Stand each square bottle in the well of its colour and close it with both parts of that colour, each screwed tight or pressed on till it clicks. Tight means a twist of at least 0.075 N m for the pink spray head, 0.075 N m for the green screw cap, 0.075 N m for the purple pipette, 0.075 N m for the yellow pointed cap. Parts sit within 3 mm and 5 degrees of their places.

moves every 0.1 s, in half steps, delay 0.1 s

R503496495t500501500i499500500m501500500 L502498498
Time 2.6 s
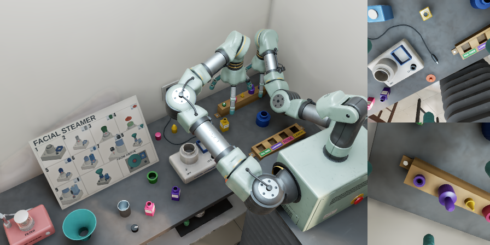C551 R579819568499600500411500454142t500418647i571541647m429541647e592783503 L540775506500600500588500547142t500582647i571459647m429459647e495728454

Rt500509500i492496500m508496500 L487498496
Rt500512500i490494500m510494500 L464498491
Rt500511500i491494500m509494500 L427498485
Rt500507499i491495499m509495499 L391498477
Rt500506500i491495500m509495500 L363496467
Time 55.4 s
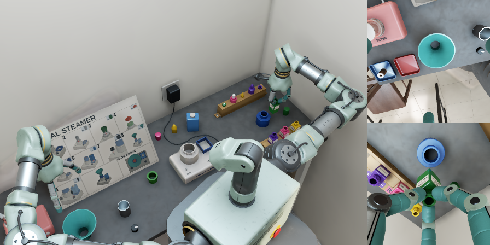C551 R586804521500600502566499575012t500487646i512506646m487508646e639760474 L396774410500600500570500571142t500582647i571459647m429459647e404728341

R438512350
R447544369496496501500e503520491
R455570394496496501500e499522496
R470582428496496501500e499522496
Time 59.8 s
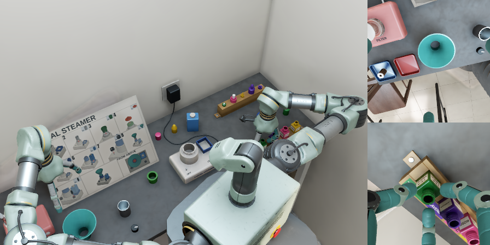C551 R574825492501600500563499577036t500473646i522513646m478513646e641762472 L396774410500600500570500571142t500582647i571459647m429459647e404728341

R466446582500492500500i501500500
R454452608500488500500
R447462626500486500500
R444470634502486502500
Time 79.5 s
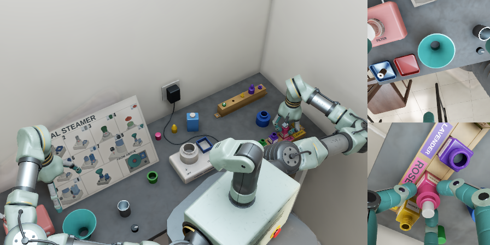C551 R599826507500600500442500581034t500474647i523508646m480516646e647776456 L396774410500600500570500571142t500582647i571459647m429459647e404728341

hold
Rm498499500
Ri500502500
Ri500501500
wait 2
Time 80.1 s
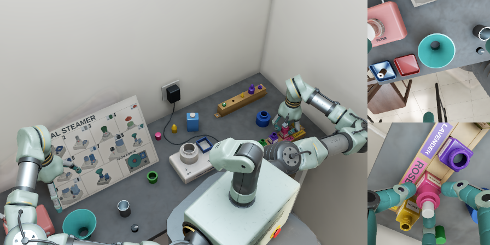C551 R599826507500600500442500581037t500474647i523513647m477514647e647776456 L396774410500600500570500571142t500582647i571459647m429459647e404728341

R502476498
R500456498
R498436500502498500500
R495428507502492500500
R491432532500472500500
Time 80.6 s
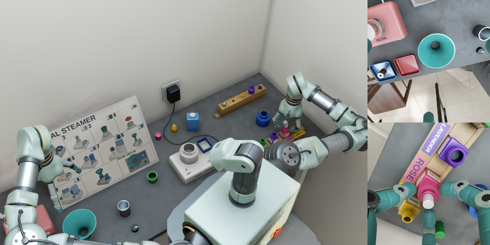C551 R599820507500600500442500581037t500474647i523513647m477514647e648772457 L396774410500600500570500571142t500582647i571459647m429459647e404728341

R481440562500446500500e474450565
R474454589500426500500e460448581
R470468604500420500500
R474484593500432500500
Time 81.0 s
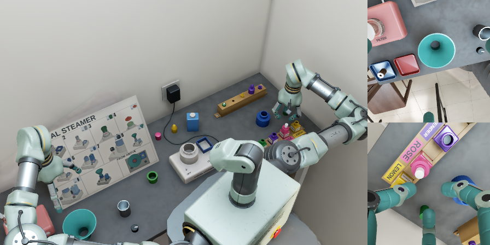C551 R597812515500600500425500566037t500474647i523513647m477514647e645766465 L396774410500600500570500571142t500582647i571459647m429459647e404728341

R481498572502450500500
R488502540502472500500
hold
hold
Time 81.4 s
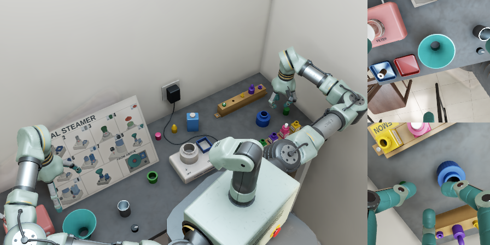C551 R593811529500600500407500538037t500474647i523513647m477514647e638760475 L396775410500600500570500571142t500582647i571459647m429459647e404727341

hold
hold
hold
Rt500497501i502502501m498501501
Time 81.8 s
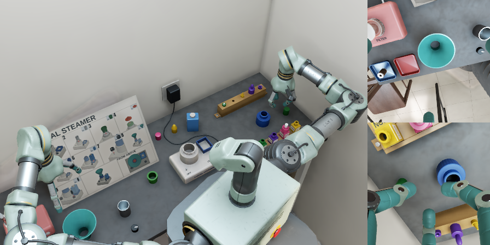C551 R593811529500600500407500537037t500474647i523513647m477514647e638760475 L396774410500600500570500571142t500582647i571459647m429459647e404727341

Rt500484504i514508504m486508504
Rt500469504i531518504m470517504
Rt500456501i541524500m459523500
Rt500461496i534520496m466519496
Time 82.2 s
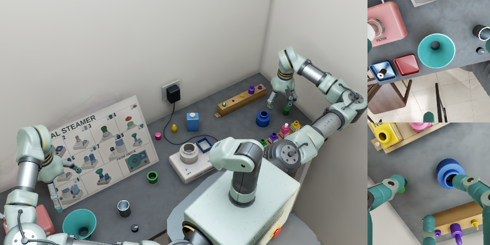C551 R593811529500600500407500537101t500442651i551529652m449529652e638760475 L396774410500600500570500571142t500582647i571459647m429459647e404727341

Rt500477495
Rt500490497
hold
Rm498501499
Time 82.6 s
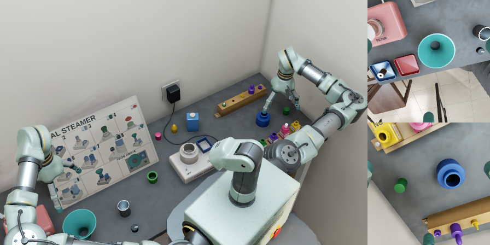C551 R593811529500600500407500537142t500418647i570541647m430540647e638760475 L396774410500600500570500571142t500582647i571459647m429459647e404727341

hold
R498492502500498500500t500512500i493496500m507496500
R496484515500496500500i490494500m511494500
R492478528500488500500t500510499i491495499m510494500
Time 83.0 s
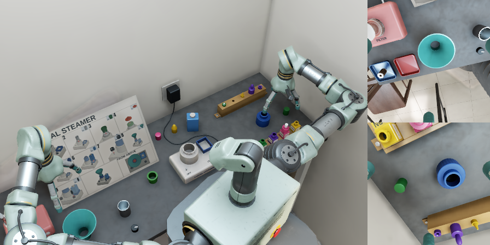C551 R593810530500600500407500537131t500427647i564537648m436537647e638759476 L396774410500600500570500571142t500582647i571459647m429459647e404727341

R488480540500480500500t500507499i492495499m509495499
R485486547500470500500t500506500i491495500m510495500
R486492551500462500500t500505500i490494500m510494500
R485494549500456500500t500506500i490494500m510494500
